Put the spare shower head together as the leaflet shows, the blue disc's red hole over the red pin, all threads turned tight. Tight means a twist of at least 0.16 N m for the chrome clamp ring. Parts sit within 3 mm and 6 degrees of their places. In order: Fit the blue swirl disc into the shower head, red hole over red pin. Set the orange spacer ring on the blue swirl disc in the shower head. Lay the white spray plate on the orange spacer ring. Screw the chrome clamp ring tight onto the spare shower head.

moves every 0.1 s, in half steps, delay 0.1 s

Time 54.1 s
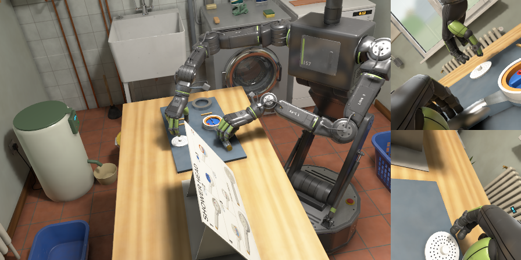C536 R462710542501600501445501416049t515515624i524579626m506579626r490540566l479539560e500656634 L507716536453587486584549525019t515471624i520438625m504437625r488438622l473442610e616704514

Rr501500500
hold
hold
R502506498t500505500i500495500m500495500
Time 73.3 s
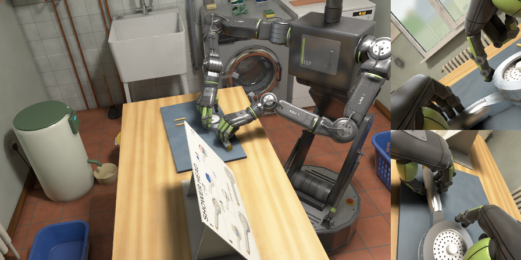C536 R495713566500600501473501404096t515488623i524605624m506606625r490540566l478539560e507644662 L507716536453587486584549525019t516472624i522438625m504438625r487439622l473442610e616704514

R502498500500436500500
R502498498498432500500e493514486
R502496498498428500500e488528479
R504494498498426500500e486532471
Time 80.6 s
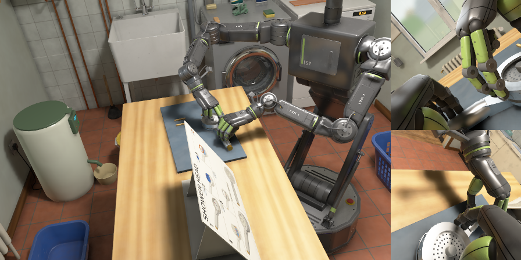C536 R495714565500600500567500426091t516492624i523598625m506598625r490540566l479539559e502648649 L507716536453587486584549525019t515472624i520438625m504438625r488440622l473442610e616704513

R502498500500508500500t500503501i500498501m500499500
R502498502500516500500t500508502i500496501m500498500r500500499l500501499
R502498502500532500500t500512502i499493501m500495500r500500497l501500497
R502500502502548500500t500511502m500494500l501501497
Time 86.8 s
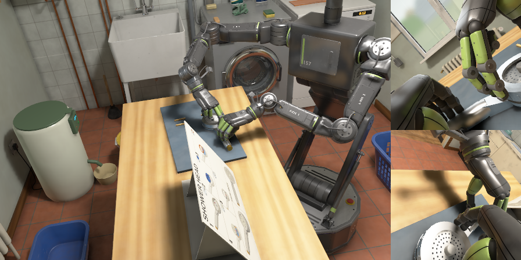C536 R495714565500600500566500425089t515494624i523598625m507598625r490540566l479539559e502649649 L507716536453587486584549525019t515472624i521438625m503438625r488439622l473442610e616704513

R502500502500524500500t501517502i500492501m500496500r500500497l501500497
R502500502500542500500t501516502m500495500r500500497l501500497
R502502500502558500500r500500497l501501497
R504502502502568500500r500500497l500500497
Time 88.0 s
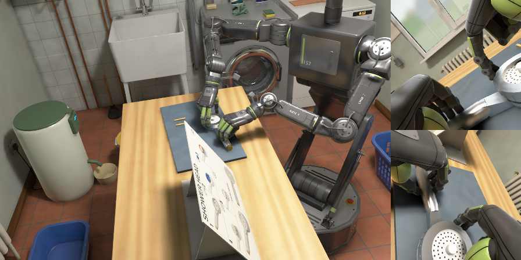C536 R495714566500600500448500415088t514495624i524598625m506598625r491541557l479540552e507648662 L507716536453587486584549525018t515472624i521438625m503438625r488439622l473442610e616703513

R504502500502594500500
R504502500502598500500r500502499l500501500e472502418
R504502500502598502500
R504502500502598502500
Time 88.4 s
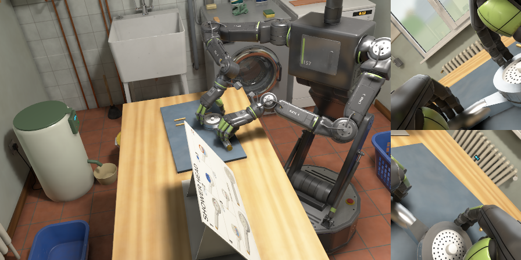C536 R496714566500600499406500466088t514495624i523598625m506598625r490542556l478542551e503649650 L507716536453587486584549525018t515472624i521438625m503438625r488439622l473442610e616703513

R504500500502596500500e487510403
R504500500502596500500
R504500498504598500500e497490406
R504500498504598500500e503460410 Le500500502
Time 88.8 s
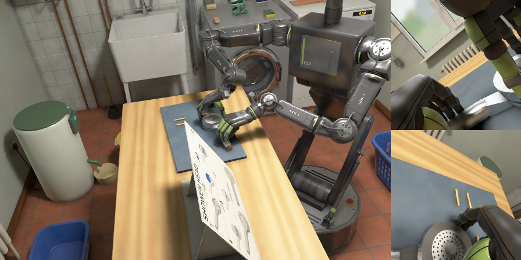C536 R496714566500600499411500545088t514495624i523598625m506598625r490543556l478542551e500650626 L507716536453587486584549525018t515472624i521438625m503438625r488439622l473442610e616704513

R504498498502592500500e508446423
R504498498502570500500e510458443
R502498498502544500500e508474465
R502498500500520500500
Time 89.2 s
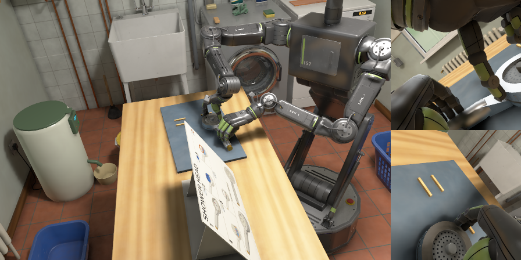C536 R497714565499600500442500582088t514495624i523598625m506598625r490543556l478542551e501642616 L507716536453587486584549525018t515472624i521438625m503438625r488439622l473442610e616704513

hold
hold
Rm501495501
Rt501507501i500497501m500498500
R502498500500498500500t500499500i500501500m499500500e503486492
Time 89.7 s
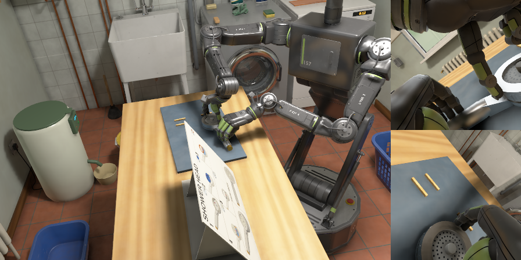C536 R497714565500600500447500585088t515495624i523599625m506598625r490543556l478542551e501641614 L507716536453587486584549525018t515472624i521438625m503438625r488439622l473442610e616704513

R502498500500492500500t500497500i500502500m500502500e504476496
R502496500500482500500t500496500i500504500m500504500e502482502
R502496500500462500500t500493499i500508499m501509500r500498502l500499502
R502498502500442500500t500495499i500505499m500507500r500499504l501498503
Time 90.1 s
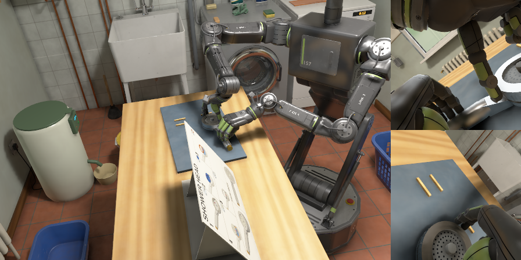C536 R496714565500600500434500575096t515490624i523604624m506603625r490543556l478542551e502637615 L507716536453587486584549525018t515472624i521438625m503438625r488439622l473442610e616704513

R502498502500422500500r500497504l501498506
R500498502500406500500r500499505l500499503
R500498502500398500500t500501500i501500500r500500504
R500498502500398500500r500500504l500500502
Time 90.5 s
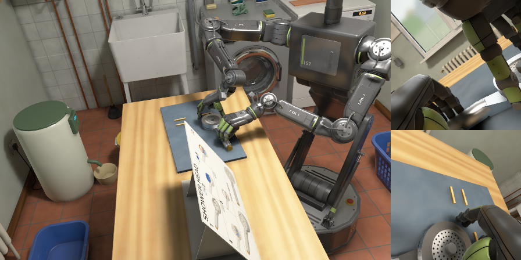C536 R496714566500600500402500519096t515487623i523606624m506607625r490541562l478540556e501636629 L507716536453587486584549525018t515472624i521438625m503438625r488439622l473442610e616704513

R502498500500398500500m501499500r500500502
R502498498500396500500r500500502e514528611
R500498498500398500500r500500502l500500502
R498498500500402500500 Lt502474491i499518493m502509496r500502500
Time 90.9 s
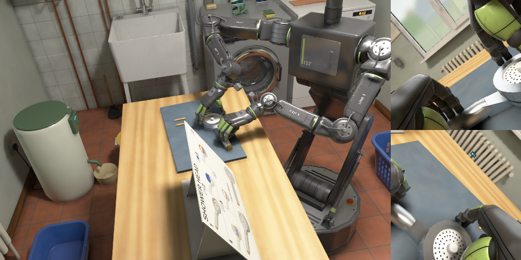C536 R496714566500600501416500445096t515488623i524606624m507606625r490541565l478540558e503640651 L507716536453587486584549525018t515472624i521438625m503438625r488439622l473442610e616704513

R500498498498414500500l501500501
R500498498498424498500
R500498498500430498500 Lr500503499
R500496498500434498500e505492510
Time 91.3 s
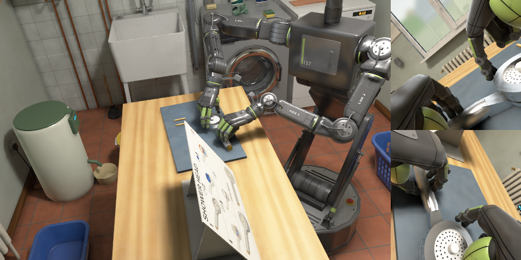C536 R496714566500600501461501408096t515488623i524606624m507606625r490540566l479540559e507641661 L507716536453587486584549525018t515472624i520438625m505438625r487439622l473442610e616704513

R502496498500438500500
R500496498498440500500e498514500
R502498498498436500500e493530492
R502498500500430500500e491534487
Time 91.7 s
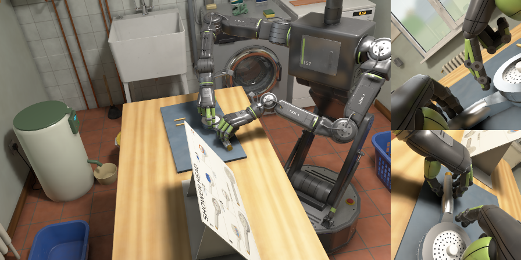C536 R495714565500600501506501400096t515488623i524606624m507606625r490540566l479540559e506644660 L507716536453587486584549525019t515472624i520438625m505438625r487439622l473442610e616703513

R504496498498426500500e486536473
R504496498498426500500 Lm500508497
R504496498498428500500t500503501i500498501m500499500
R504496498498440500500t500508502i500490502m500495500
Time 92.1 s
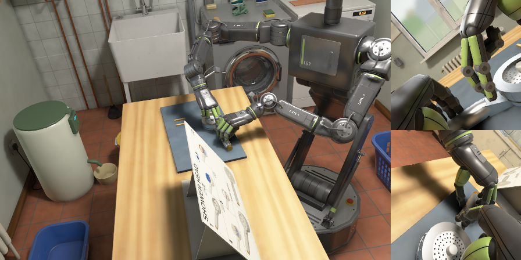C536 R495714565500600500556500417096t515488623i524606624m507606625r490540566l479540559e503649652 L507716536453587486584549525019t515472624i520438625m505438625r487439622l473442610e616704513

R502500500500460500500i500491501
R502500502500480502500m500495500
Rt499499500i500501500m500495500
R502498500m500495500
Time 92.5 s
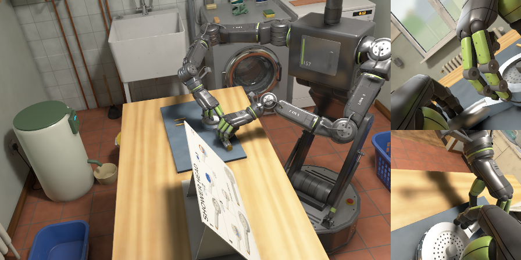C536 R495714565500600500571500429092t515493624i524599625m507599625r490540566l479540559e502650648 L507716536453587486584549525019t515472624i520438625m505438625r487439622l473442610e616704513

R502498500500502500500m500495500
R502498500500508500500t500504501i500497500m500498500
R502498500500516500500t500514503i499492501m499494500r500500497l500500498
R502498500500530500500t501523503i499488501m499489500
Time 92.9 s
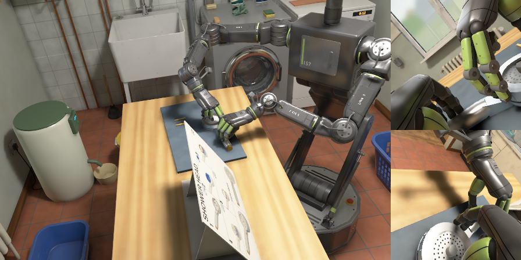C536 R495714565500600500566500425089t515493624i524598626m507598625r490540566l479540559e502650649 L507716536453587486584549525019t515472624i520438625m505438625r487439622l473442610e616704513

R502500500500546500500t501524503m499488500r500500497l500500497
R502500502502560500500t501524502i499488501m500487500r500500497
R502502502502572500500r500500497l501501498
R502502502500576500500r500500497l501501498
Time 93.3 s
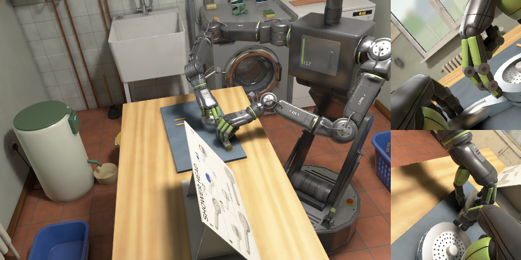C536 R495714565500600501537501407087t515495625i524597625m506597625r490540562l479540556e504649655 L507716536453587486584549525019t515472624i520438625m505438625r487439622l473442610e616704513

R502502502500574500500r500500497l500501498
R502502504500570500500
R504504504502570500500r500501497l500500498
R504504504502572500500
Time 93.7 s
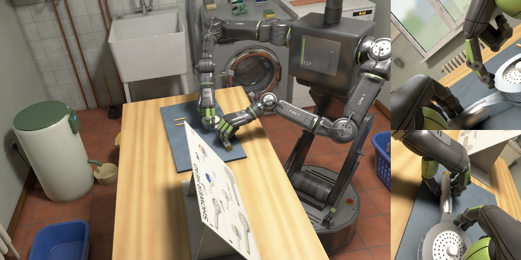C536 R495714565500600500478500403087t515495625i524597625m506597625r490541558l479541553e507648663 L507716536453587486584549525019t515472624i520438625m505438625r487439622l473442610e616704513

R502504504502574502500i499487502l500501498
R502504504502580502500r499501499
R504504504502588500500
R504504504502592500500
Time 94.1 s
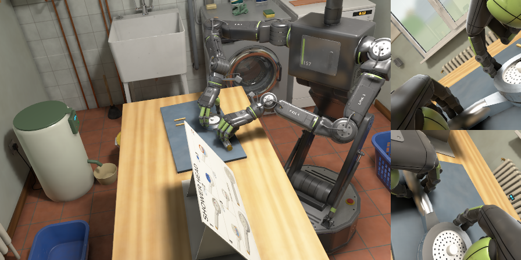C536 R496714565500600500428500431087t514495625i524597626m506597625r490542557l478542551e505650658 L507716536453587486584549525019t515472624i520438625m505438625r487439622l473442610e616704513

R504502504502594500500i498487501r500501499e474500420
R504502504502596502500
R502502504504596502500t504523503
R502502502504580500500t507524503
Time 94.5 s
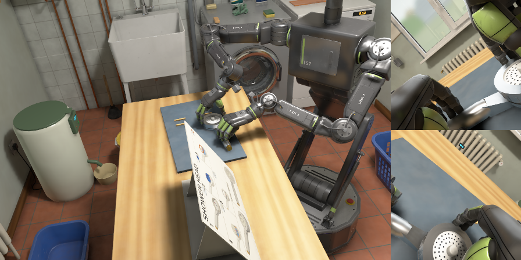C536 R496714565500600499401500484087t510494624i525596626m507597625r490543556l478542551e501650645 L507716536453587486584549525019t515472624i520438625m505438625r487439622l473442610e616704513

R502500504502556500500
R502500504502532500500t514526504i497490501
Lt503475491i500517493r501505499
Rt517526504m498489500
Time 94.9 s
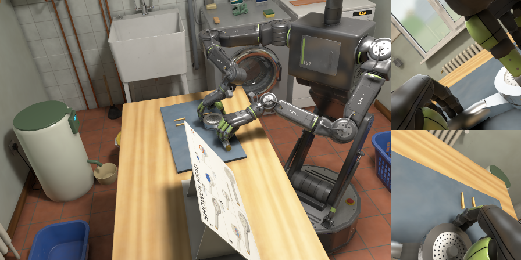C536 R497714566500600499401500517087t508493624i525595626m508596625r490543556l478542551e500652634 L506716536453587486584549525019t514472624i521438625m505437625r487438622l473442610e616704513

R500500500
Rt515523504i497491501m498490500
Rt506510503i498496501m499496500
R500498500500504502500t499500500i500501500m501500500 Lt503477492i498516494
R500498500500502502500t499498499i500503500m501503500 L504502500t501489498i499507498m500504499r500502499
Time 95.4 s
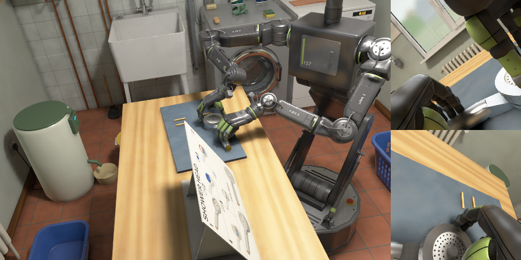C536 R496714565500600499401500517089t508492623i525595626m507596625r490543556l478542551e500652634 L506716536453587486583549525019t515472624i522438625m505438625r488438622l473442610e616704513

R502498502t500497499i501505500m500505500 L502500498t500501500i500499500m500499500r500499500
R502490502502500500500t504498500i500509499m499510500r500498502l500499501 L500498498t500502500i501497500m500497500r500497500l500497500
R502480500t506498500r500498506l501498505 L498494498t500504500i501496500m500495500r500495500l500495500
R504466500500498502500i499504499r500500505l500499503 L498488498t500511500i500487500m500488500r500488499l500486500
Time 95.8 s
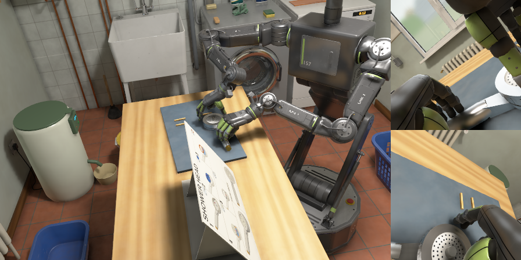C536 R496713566500600500401500516096t510489623i525603625m507604626r490541557l478541552e500652634 L506716536454587486584548525023t514474624i522436625m505435625r488436622l473440610e616703513

R504454502500496506500t503499500r500500503l501498504e498478504 L502480500t500504500i499495500m500496500r500494499l501492500
R506448504499490512500t502499500i499501500r500500502l501498503e502474506 L508468501t501506500i499492500m499492500r500490500l500486500
R508450503499484518500m499500500r500500502 L510456503t501500500i499498500m499498500r500497500l500493499
R508454505500480522500r500500502l500500502 L510452501t500506500i500492500m499492500r500491500l499488499
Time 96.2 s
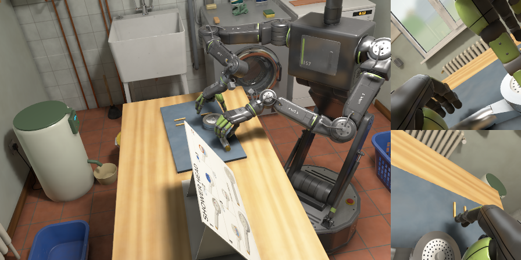C536 R496704566494600499401494511096t514487623i524605625m507606625r490541562l479538557e500648635 L506712536454588486584548526040t515482624i521427626m504426626r488426622l473426610e615702513

R508458505498478524500r500500502 L508452501t500501500i500498500m500499500r500499500l500497500
R508460505498476526500r500500502l500500501 L506456502t500510500i500489500m500489500r500489500l500491500
R508460505498476526500r500500502l500500501 L504456502t500501500i500499500m500499500r500499500l500497500
R508458505498476526500 L504458502t500512501i500488500m500488500r500488500l500492499
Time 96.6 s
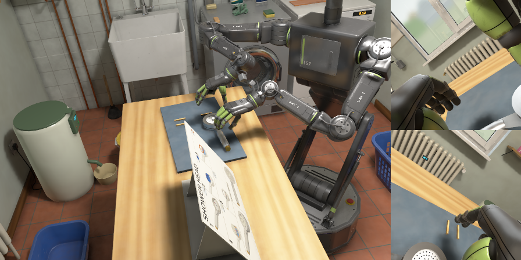C536 R497695567476597495403476494096t515487623i524604625m506606625r490541565l479539559e500645638 L507702536454587486584548526054t515487624i521418626m504418626r487418622l472416609e612699511

R508458505498476526500r500499501 L504460502t500504501i500499500m500498500r500499500l500496500
R506460506498476526500 L504458502t500513500i500487500m500487500r500488500l500492498
R506462506498476524500 L506458500t500507500i500493500m500496500r500496499
R506470504499482520500 L506460500t500514499i500485499m500485499r500484499l500488495e487478491
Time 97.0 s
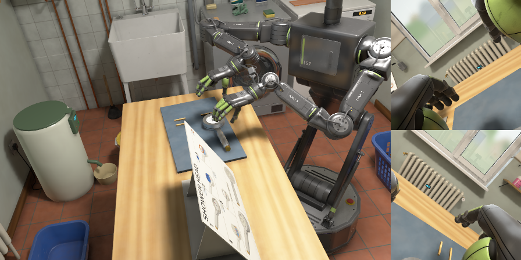C536 R497686568459590488412457478096t515487623i524604625m506606625r490540566l479539559e501643644 L508693537454587486584548526073t515497625i521409626m504409626r487409622l472409608e610696511

R504480502499488514500 L504462500t500508499i500494499m500495499r500494500l500496499e485470485
R502488498e503492512 L504470500t500510498i500490498m500488499r500488500l500492496e487472487
R502494500500498502500 L504478500m500492500l500494497
L504486500
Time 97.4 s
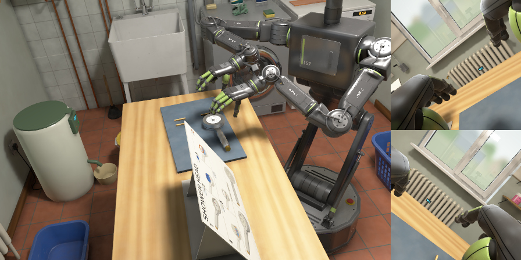C536 R497682568453587484418450472096t515487623i524604625m506606625r490540566l479539559e502643648 L508687537454587486584548526096t515510624i521397625m504398625r487397622l472400604e607691508

hold
hold
hold
hold
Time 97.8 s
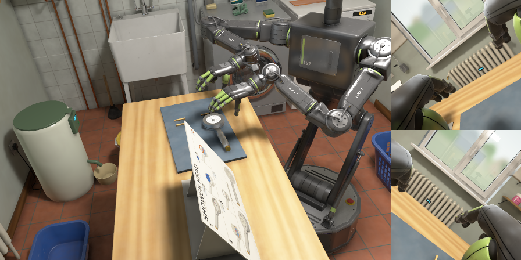C536 R497682568453587484418450471096t515487623i524604625m506606625r490540566l479539559e502642648 L508686537454588486584548526096t515512623i521394624m504394625r487394622l472396602e606690508

hold
hold
hold
hold
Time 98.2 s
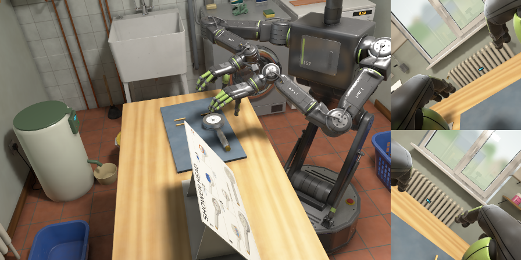C536 R497682568453587484418450471096t515487623i524604625m506606625r490540566l479539559e502642648 L508686537454587486584548526096t515512623i521394624m504394625r487394622l472396602e606690508

hold
hold
hold
hold
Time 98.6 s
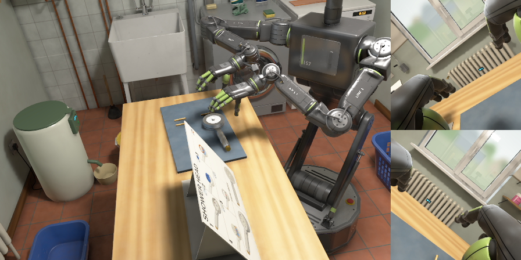C536 R497682568453587484418450471096t515487623i524604625m506606625r490540566l479539559e502642648 L508686537454587486584548526096t515512623i521394624m504394625r487394622l472396602e606690508

done
